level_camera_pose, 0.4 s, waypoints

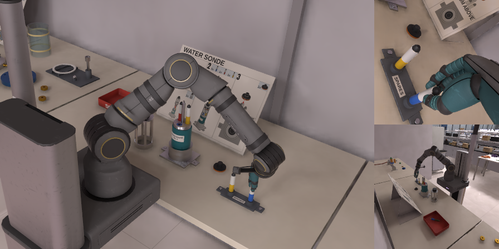R 256 813 974, 0 100 0, 13 0 99, 7, tips 13 29 104, 20 49 105, 5 48 105. Base. Camera 889, 4 53 85, 100 -7 0
R564703494500600500513500599007t500500500i500500500m500500500 B500500500

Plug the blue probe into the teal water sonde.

R562690496500600500502500600000t501513496i499493497m500493497
